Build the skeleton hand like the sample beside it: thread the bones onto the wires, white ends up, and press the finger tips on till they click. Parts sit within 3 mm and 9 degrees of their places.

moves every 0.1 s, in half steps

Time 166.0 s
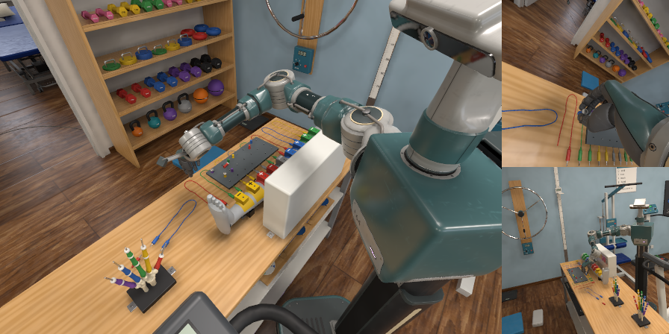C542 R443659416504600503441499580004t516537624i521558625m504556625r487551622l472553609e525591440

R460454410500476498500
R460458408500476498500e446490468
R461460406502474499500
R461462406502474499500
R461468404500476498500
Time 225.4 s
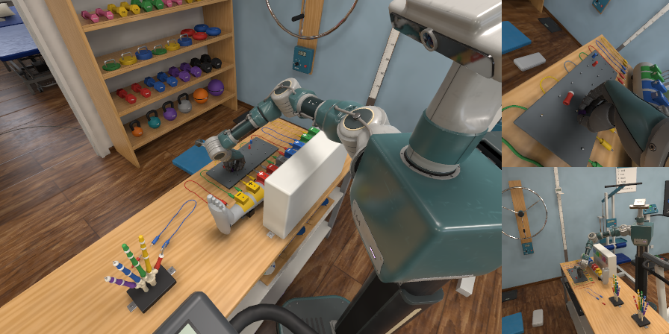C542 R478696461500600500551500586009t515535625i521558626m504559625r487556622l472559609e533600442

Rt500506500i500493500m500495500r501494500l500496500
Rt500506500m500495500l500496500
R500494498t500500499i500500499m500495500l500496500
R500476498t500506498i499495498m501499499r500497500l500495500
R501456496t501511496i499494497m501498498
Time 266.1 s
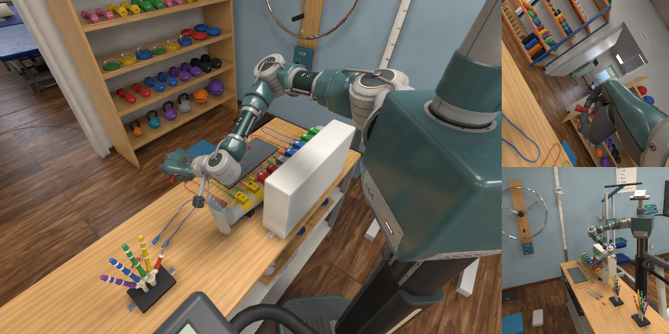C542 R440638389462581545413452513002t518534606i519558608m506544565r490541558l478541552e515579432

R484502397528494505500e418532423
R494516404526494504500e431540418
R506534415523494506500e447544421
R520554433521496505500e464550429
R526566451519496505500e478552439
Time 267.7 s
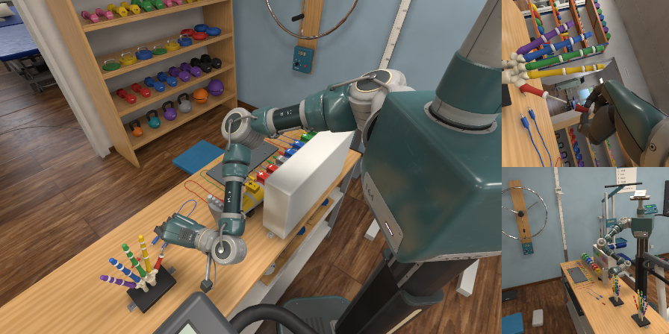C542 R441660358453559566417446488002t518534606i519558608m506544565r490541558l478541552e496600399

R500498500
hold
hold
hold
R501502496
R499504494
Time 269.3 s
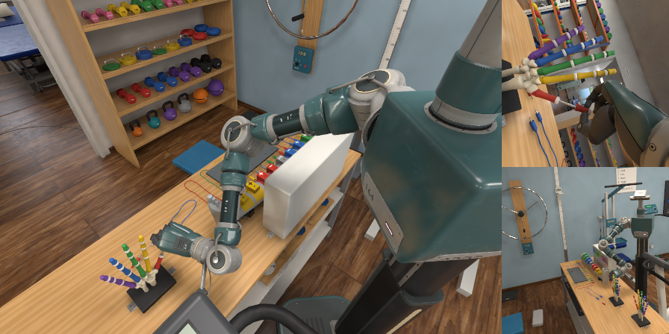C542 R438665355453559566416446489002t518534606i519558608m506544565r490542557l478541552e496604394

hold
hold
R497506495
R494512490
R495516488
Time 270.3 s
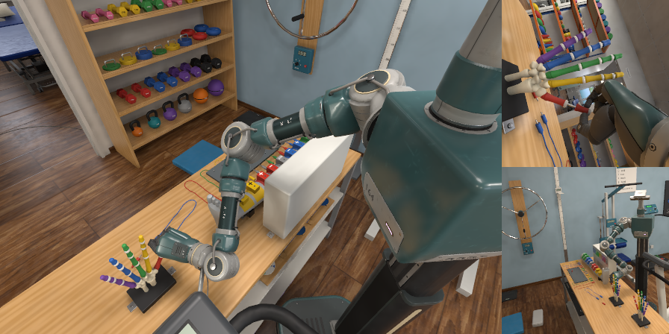C542 R436668353453559566417446489004t518532606i518559608m506544565r490542557l478541552e496606390

Rt500497500i500503500
Rt500496501i500504500
Rt500497500i500504500m500500502r500499501l500500501
Rt499499500i499503500m500499505r500500502l500500503
Rm500500506r500499506
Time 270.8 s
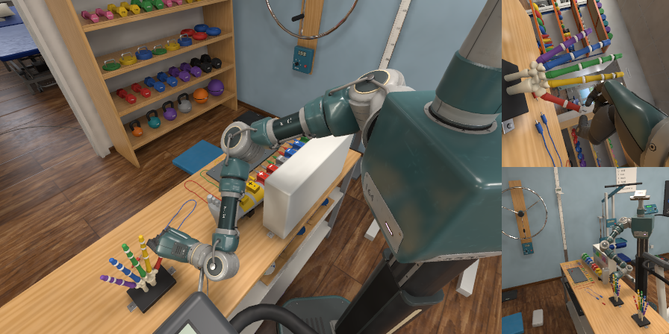C542 R436668353453559566417446489010t518529606i518564608m506543568r490542559l478541554e496606390

Rm500500506r500499505l501498505
Rm500500504r500500504l501498503
Rm500500502r500500502l501499503
Rm500500502r500500502l500500502
hold
R502498499r500500502
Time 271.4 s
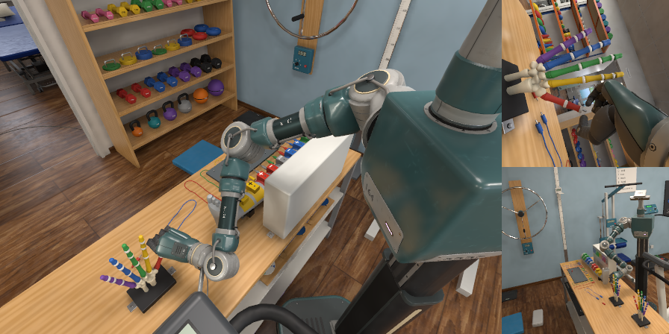C542 R436668353453559566417446489010t517529606i518565608m506543574r490541565l478539559e496606390

R509486506r500499501
R515472516498500500500
R519458525498502501500e499472537
R522448530498504501500e500466543
R513436538496506501500e502460550
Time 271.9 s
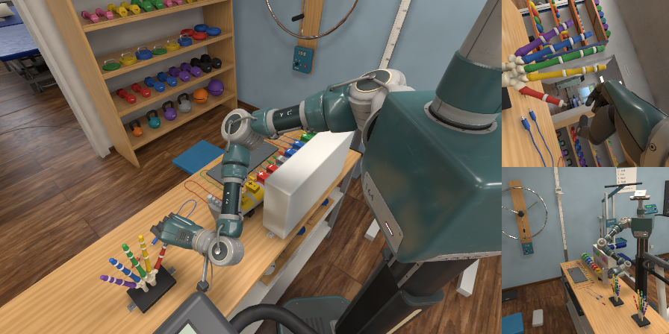C542 R440659359454560566417446491010t517529606i518565608m506543574r490540566l478539559e496601398

R503430548496508501500
R493426554494510501500
R491424555494510501500
R489424553494510501500e514450553
R490430549494510501500e514452545
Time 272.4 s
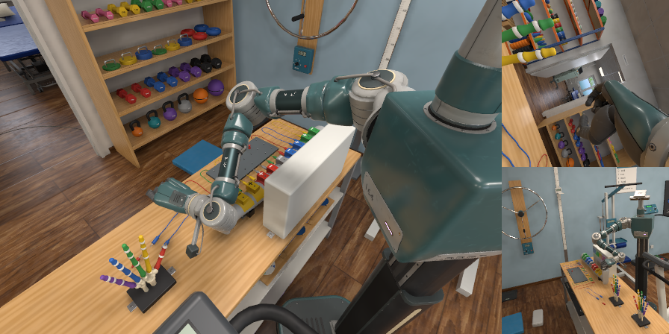C542 R438639374459564565417445502010t517529606i518565608m506543574r490540566l478539559e499589413

R493446537496508501500
R496464524498504501500
R497480512
R501492502500502500500
hold
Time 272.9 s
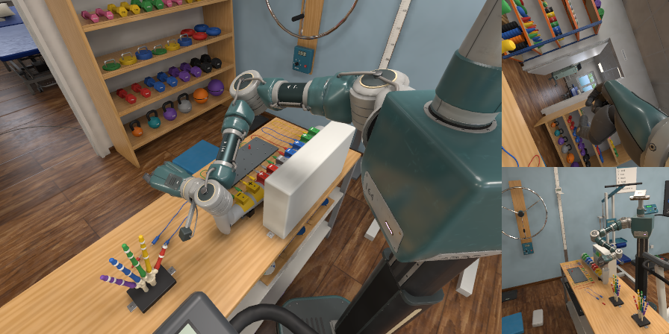C542 R437632379461565565417445506010t517529606i518565608m506543574r490540566l478539559e501583418

R503500497500500500500
hold
Rt500498505i499504506m500500505r500500501
Rt501487514i499516515m499505523r500498512l501498506
Rt500472518i501531517m498528544r498513541l501500526
Rt501465512i504531510m497552544r495544554l497523546
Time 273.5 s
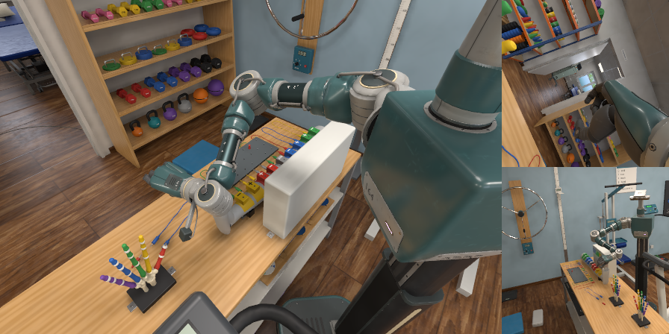C542 R437633379461565565417445506034t518516620i516583624m505548599r490538582l480537568e501583418

Rt499473504i503522501m499552527r497568540l492558539
Rt497485498i503510497m500537507r500550516l492562517
Rm501518500r502527500l496539498
Rt498497499r501509498l500514495
Rm500503500l500507496
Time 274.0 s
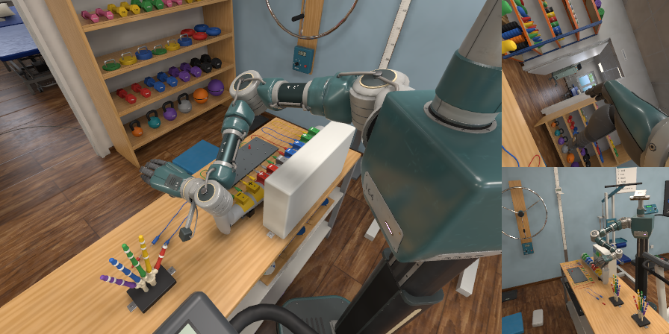C542 R437633379461565565417445506096t515488623i520602625m504606625r488604622l472600605e501584418

hold
hold
R508502518496504501500t500509502i500499500m500496500r500496500l500496502
R513504540492510500500t500514502i500493500m500491500r500490500l500492504
R520506569487518501500t500515501i501492500m500488500r500488500l500489505
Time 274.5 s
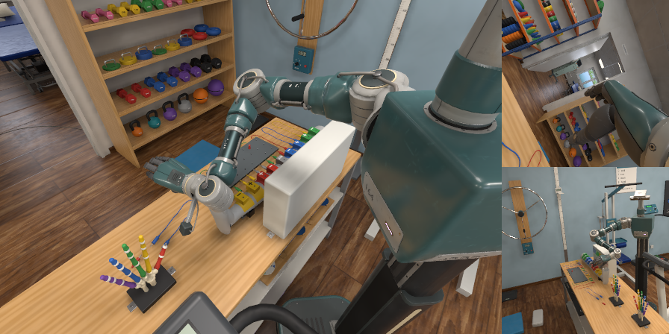C542 R438633383464567565417445510090t515495625i520598627m504602625r488602622l472597606e504583421

R524508586485522503500t500511500i501494499m500488500r500488500l500488503e546488548
R530510596483524504500t500509500i500493499m500488500r500488500l500488502e553484552
R532512598481526504500t500511500i500491500m500488500r500488500l500489500e558484551
R534516597481526502500t500512500i500490500m500488500r500488500l500489500e559484547
R535518595481526502500t500510500i500489500m500488500r500488500l500489500e558480543
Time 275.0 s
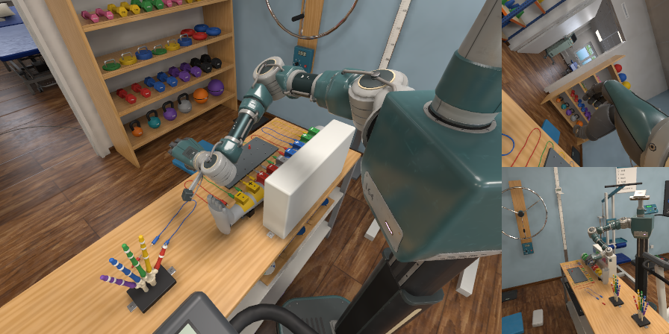C542 R447638410477578559425448540052t515515625i521583626m504581625r488580622l472577609e518580434

R537520593481526504500t500509500i500489500m500488500r500488500l500488500
R541522594481526504500t500509500i500488500m500488500r500488500l500496500
R546526591481526502500t500510500i500487500m500489500r500490500l500495500
R547530587481526502500t500504500i500493500m500495500r500495500
R547532586483526502500t500505500i500494500m500496500r500497500
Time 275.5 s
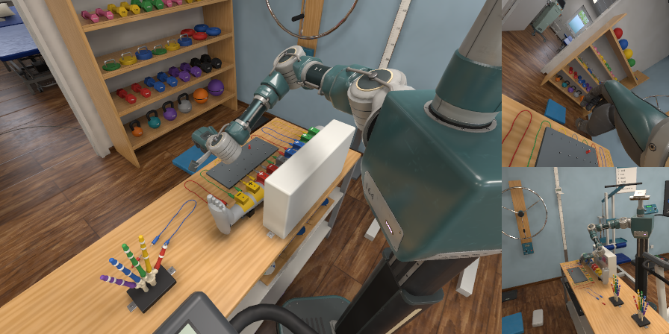C542 R458645435488587548439456565025t515526625i521566626m504566625r488566622l472567609e533575443

R549534586483526502500t500503499i500497499
R552536584481524502500t500508498i500495499m500497499
R552536584481524504500t500502500i500499500m500499500
R552534584481526504500i500501500
R552534584481526502500
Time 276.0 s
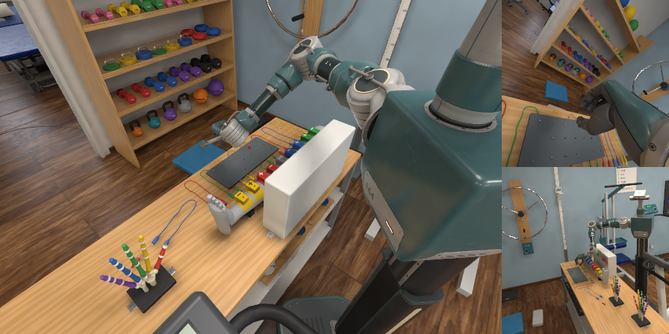C542 R472656458496594533457468585018t515530625i521563625m504564625r488565622l472566609e545570447

R552534584481526502500
R552536584481526502500
R552536584483524502500
R554536585483524502500
R554536585481526504500
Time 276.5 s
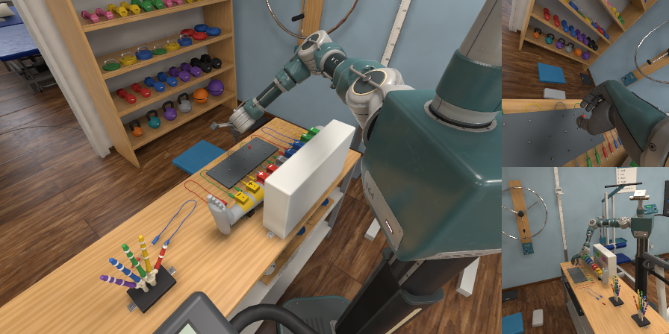C542 R485666481500599517479484596019t515530625i521564625m504564626r488565622l472566609e552567449

R552536584481526504500
R550538582483524502500
R548544575483522502500
R539558559487518501500
R529568542491514502500e454544487
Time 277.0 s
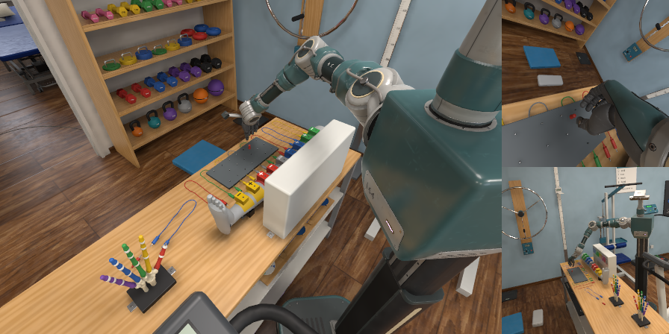C542 R497680500500600501499499600019t515530625i521564625m504564626r488565622l472566609e550570448

R516562520496508501500
R502544507
R505526497
hold
hold
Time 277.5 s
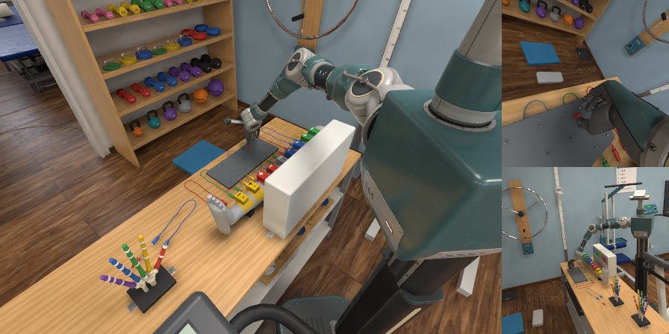C542 R498688502500600500501500600019t515530625i521564625m504564626r488565622l472566609e543577446

hold
hold
hold
R503510497t500501500i500499500r500499500
R503522495t500503500i500498500m500497500r500497500l500497500
R503528495t500504499i500499500m500499500
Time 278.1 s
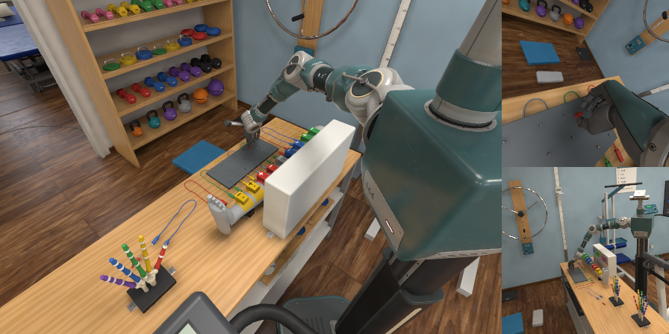C542 R498692502500600500501500600016t515531625i521563625m504562626r488563622l472565609e542579445

R503526497t500508498i500497499m500497499r500494500l500494500
R505518497t500505500i500496500m500495500r500496500
R503506497r500495500l501494500
R503500497t500501501i500497501m500495500r500495500l501494500
Rt500504500i500496500m500499500r500495500l500494500
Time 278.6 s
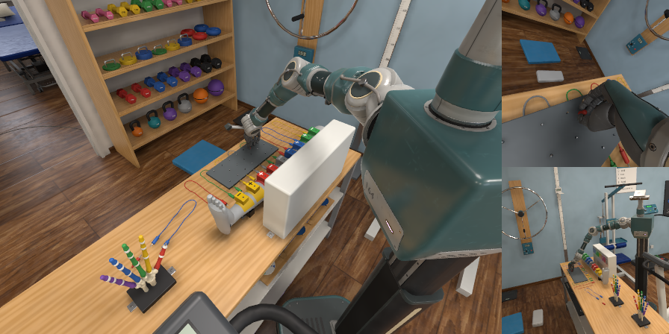C542 R498695502500600500501500600006t515537625i521558626m504557626r488556622l473556610e540583443

Rt500499500i500495500r500495500
Ri500494500r500496500
Rt500504499i500499499m500498499r500498500
Rt501510497i500499499m500497499
R503498495t501511497m500497499
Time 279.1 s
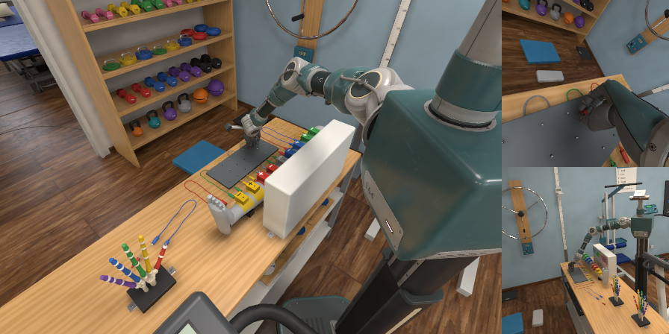C542 R498695502500600500501500600003t516539624i521556625m504558626r488551622l472553610e540583443

Ri500497499
Rt500507498i499496498m500496498
Ri499495498m500495498
R503498497
hold
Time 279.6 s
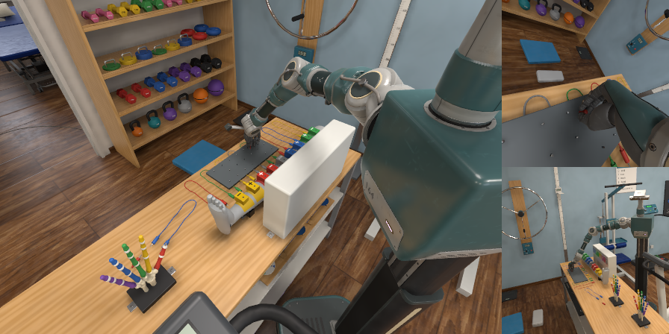C542 R498695502500600500501500600002t516539624i521556625m503557626r488551622l472553610e540583443

R503486497t500508498
R505464497t500508497
R500446490498500500500
R492436475498498501500
R481440452497496505500t499508497
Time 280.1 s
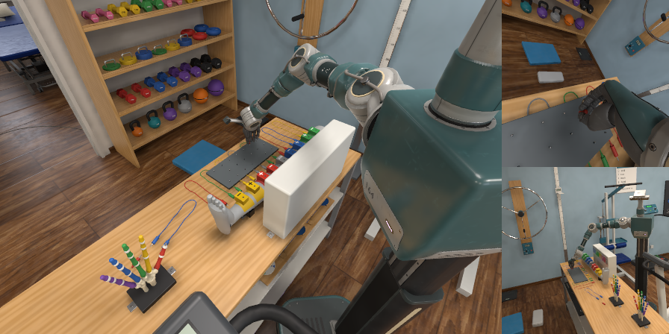C542 R497684498499600499500501600002t516540624i521556625m503557626r488551622l472553610e545575446

R471452431496494507500t499509497i500495498
R463464417496492509500m501495498
R458466410496490509500
R457466405495490511500
R457466405493490511500
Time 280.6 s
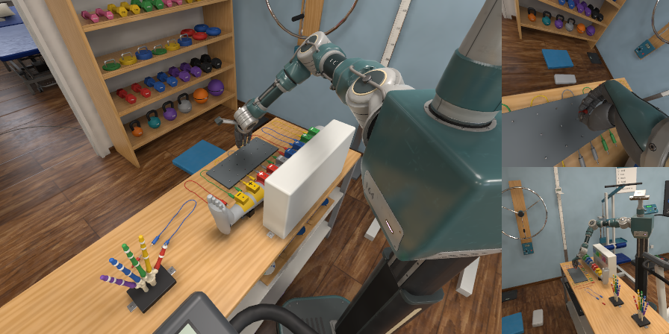C542 R486674475491599495492504600002t516540624i521555625m504557626r488551622l472553610e551568448

R457466405493490511500
R457466405495490511500
R457466405495490511500
R457466405494490509500
R457466405494490509500
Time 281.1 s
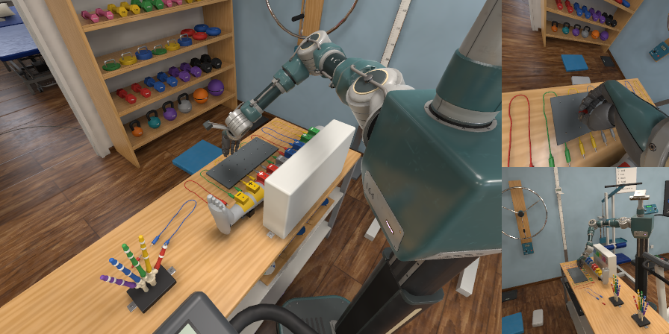C542 R475666453483598490484508598002t516540624i521555625m504557626r488551622l472553610e551567448

R455466405493490511500
R457466405495490511500
R457464405495490511500
R457466405493490511500e463510491
R457466405493490511500
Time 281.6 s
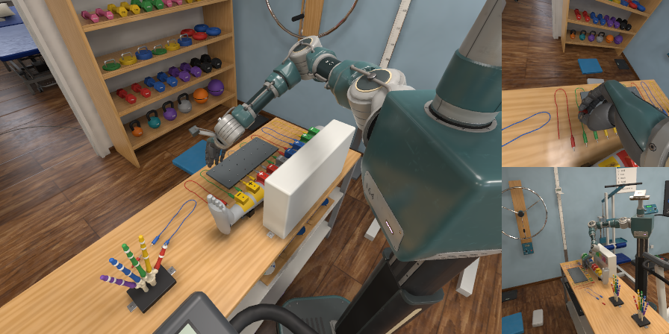C542 R461656425474595482473511596002t516540624i521555625m504557626r488551622l472553610e544570447

R455466405495490511500m500494497
R457468405496490509500
R458474403495490511500
R458484401495490511500
R461496398493490511500e441524471
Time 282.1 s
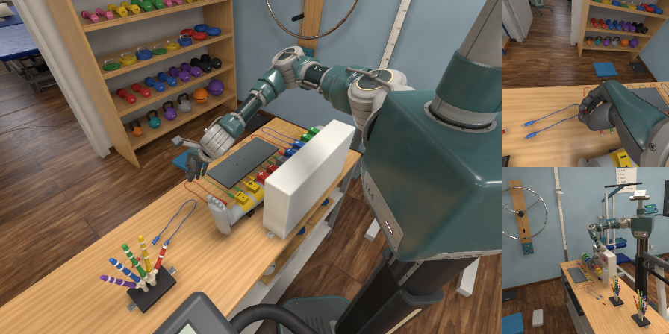C542 R450650402468592476464512593001t516540624i521555624m503557625r488551622l472553610e531575442

R463508398493490511500
R462518400495490511500
R466528401495490511500
R473528399495490511500e446538452
R488524396495490511500e452536451
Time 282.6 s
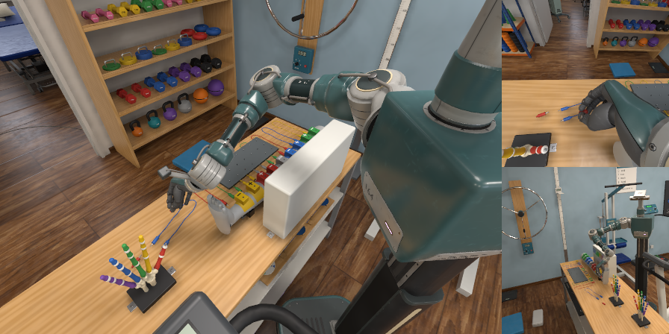C542 R440655375462587468454512588001t516540624i521555624m503557625r488551622l472553610e515585431

R502514400495492511500e461534456
R516508409494492509500e474530465
R517506428496494507500e480524471
R508512450t498509497m501493497
R501514471500498502500
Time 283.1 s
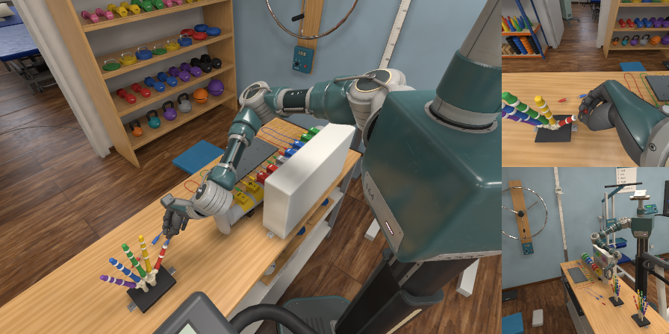C542 R441659353458583463448512585001t515540624i521555624m503557625r488551622l472553610e507592420

R499508487
hold
hold
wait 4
R502500500
hold
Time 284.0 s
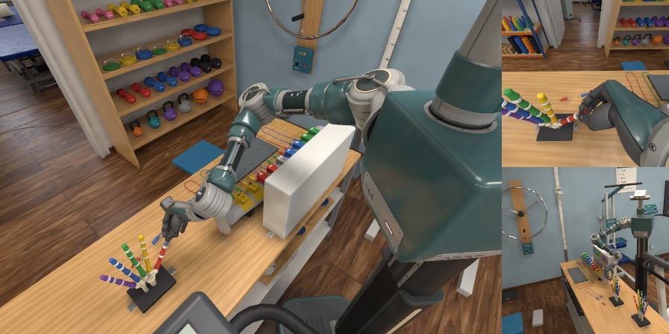C542 R441660353458583462448512584001t515540624i521555624m503557625r488551622l472553610e507593420

hold
hold
R501500496500500502500
R501504494499502504500
R501506494501502504500
R499508494
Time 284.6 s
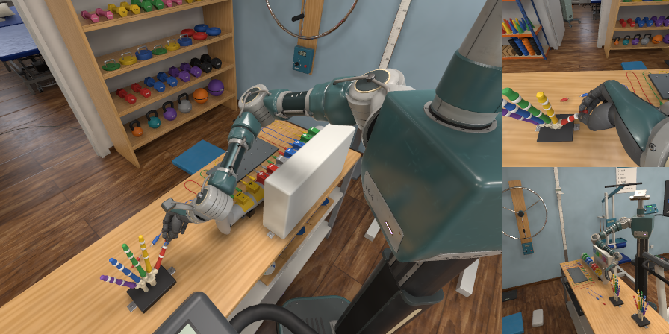C542 R441661352456582462448512585001t515540624i521555624m503557625r488551622l472553610e507594419

R498508493
R498508493
R498508493
R499506494
hold
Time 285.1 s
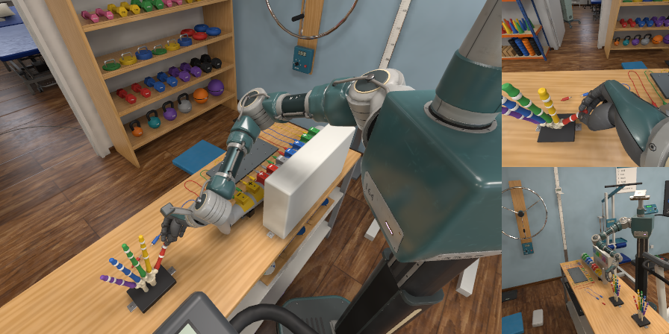C542 R439663351456582463448511585001t515540624i521555624m503557625r488551622l472553610e506596417

hold
R500500498t498508498i499497500m501494497
R499502496t499503499i500499500m501497499
Rt500500499i500500499m500501500
Rt500499500i500501500r500501500l500501500
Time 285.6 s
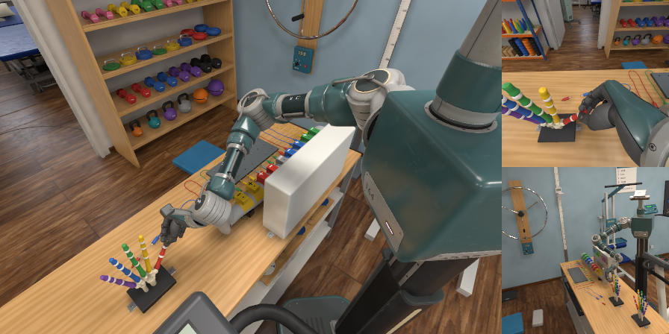C542 R439663351456582463448511585003t515539624i521555625m504558626r488551622l472553610e506596417

Rt500498500i500502500m500501500r500502500l500502500
Rt500498500i500503500m500502500r500503500l500503500
Rt500496500i500504500m500504500r500505500l500505500
Rt500494500i500507500m500505499r500510500l500508500
Ri500505500m500503499l500507500
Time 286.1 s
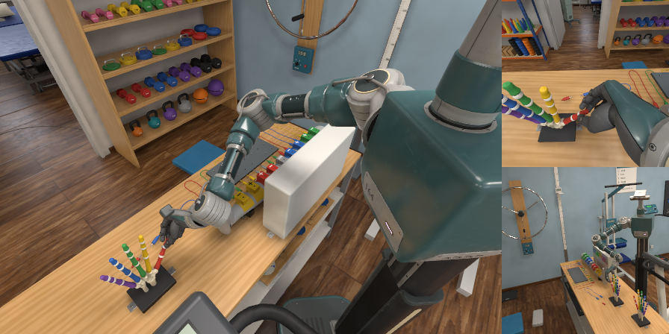C542 R439664351456582463448511585010t515536624i521559625m503562626r488556622l472558609e506596417

Ri500502501m500501500l501506500
Rm501499500
hold
Rl500501500
hold
hold
